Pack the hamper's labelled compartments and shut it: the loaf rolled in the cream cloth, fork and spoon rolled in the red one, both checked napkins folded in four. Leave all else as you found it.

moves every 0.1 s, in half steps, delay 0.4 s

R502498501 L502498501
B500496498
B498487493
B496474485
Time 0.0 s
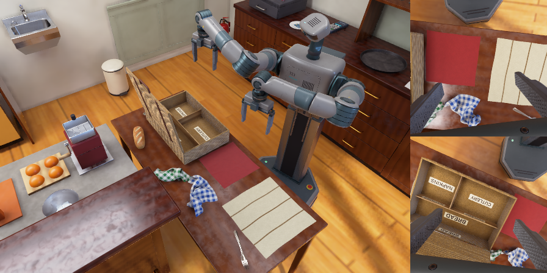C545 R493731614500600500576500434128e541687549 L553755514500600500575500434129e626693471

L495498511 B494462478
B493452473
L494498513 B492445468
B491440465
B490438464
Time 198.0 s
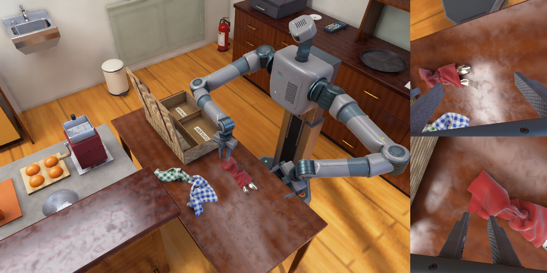C545 R519833529500600500579500438033e486764607 L581806466479591537545542421127e679732443

R502546501
R501526503
R501512503
hold
hold
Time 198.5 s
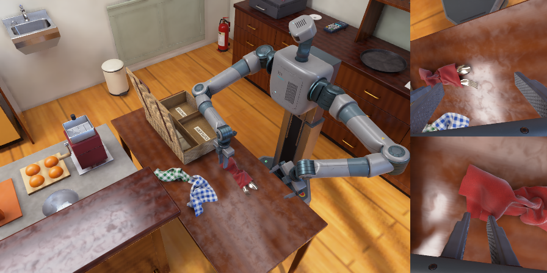C545 R517846528500600500558500419030e489774608 L581806466479591537545542421127e679732443

hold
R501500503
R501502503
R501504503
R501504503
R501504503
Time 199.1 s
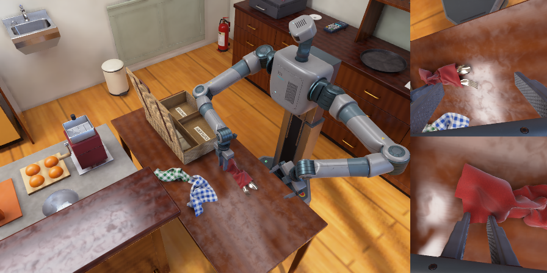C545 R517850528500600500557500418030e490776608 L581806466479591537545542421127e679732443

R501504503
R501506503
R501504503
R501504503500500500495
hold
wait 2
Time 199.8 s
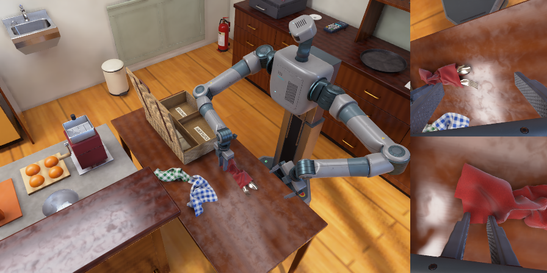C545 R517851528500600500557500418030e490776608 L581806466479591537545542421127e679732443

hold
R501502503
hold
hold
R501504503
hold
hold
hold
R501502503
hold
R501504503
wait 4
R501502503
hold
R501504503
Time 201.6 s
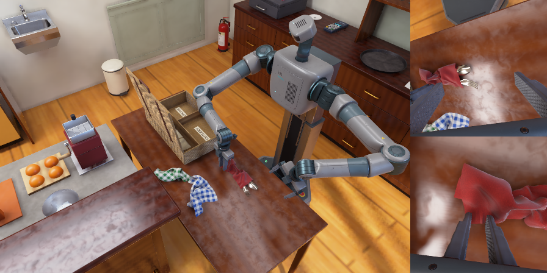C545 R517851528500600500557500418025e490776608 L581806466479591537545542421127e679732443

hold
hold
hold
hold
R501502503
hold
R501504503
hold
hold
hold
hold
R501502503
hold
R501504503
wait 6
R501502503
hold
R501504503
hold
hold
hold
hold
R501502503
R501504503500500500495
hold
hold
R501502503
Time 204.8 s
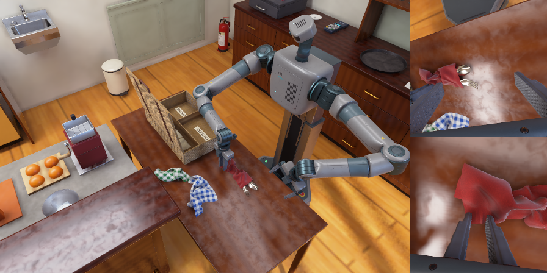C545 R517851528500600500557500418025e490777608 L581806466479591537545542421127e679732443

hold
R501504503
hold
hold
hold
hold
hold
hold
R501502503
hold
R501504503
hold
hold
hold
hold
hold
R501502503
hold
R501504503
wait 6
R501502503
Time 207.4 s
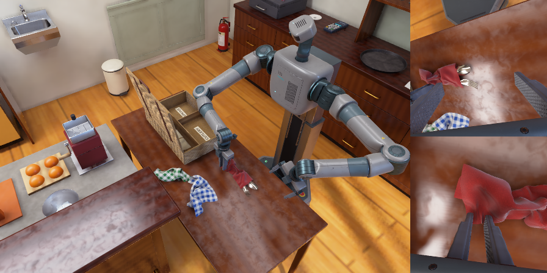C545 R517851528500600500557500418020e490777608 L581806466479591537545542421127e679732443

hold
R501504503
hold
hold
hold
hold
hold
R501502503
hold
R501504503
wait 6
R501502503
hold
R501504503
hold
R501504503500500500495
hold
hold
hold
R501502503
hold
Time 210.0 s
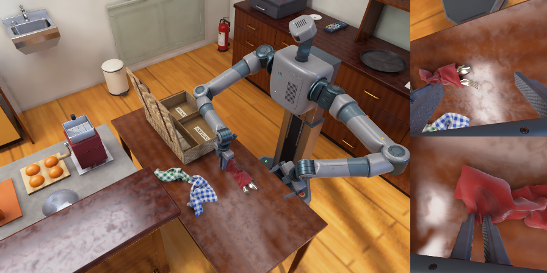C545 R517851528500600500557500418015e490777608 L581806466479591537545542421127e679732443

R501504503
hold
hold
hold
hold
hold
hold
R501502503
hold
R501504503
hold
hold
hold
hold
hold
hold
R501502503
hold
R501504503
hold
hold
hold
hold
hold
hold
R501502503
hold
R501504503
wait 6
R501502503
hold
R501504503
hold
hold
hold
hold
hold
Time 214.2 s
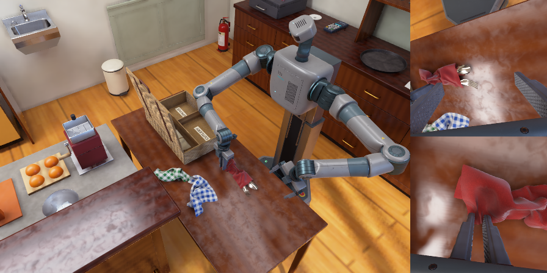C545 R517851528500600500557500418015e490777608 L581806466479591537545542421127e679732443

hold
R501502503
R501502503500500500495
R501504503
hold
hold
hold
hold
hold
hold
hold
R501502503
hold
R501504503
hold
hold
hold
hold
hold
hold
hold
R501502503
hold
R501504503
hold
hold
hold
hold
hold
hold
hold
R501502503
hold
R501504503
hold
hold
hold
hold
hold
hold
R501502503
hold
R501504503
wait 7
R501502503
hold
R501504503500500500497
hold
hold
hold
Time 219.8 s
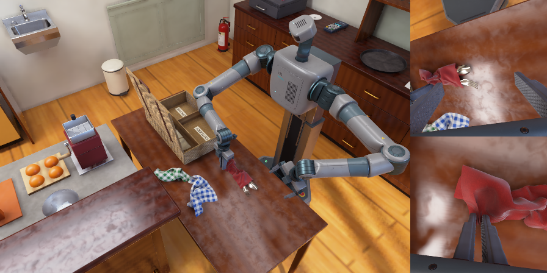C545 R517851528500600500557500418011e490777608 L581806466479591537545542421127e679732443

R502502504500500500495
hold
R502504504
hold
hold
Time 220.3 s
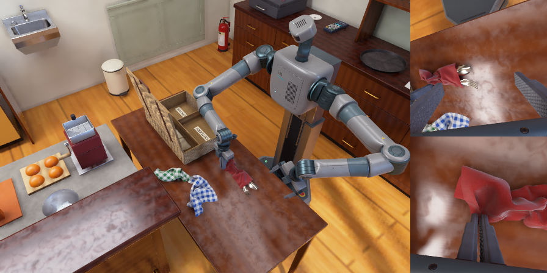C545 R517851528500600500557500418002e490777608 L581806466479591537545542421127e679732443

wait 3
R498498511
R494492520
R487484533
R484476540
R483472546
R481472548
R480474550
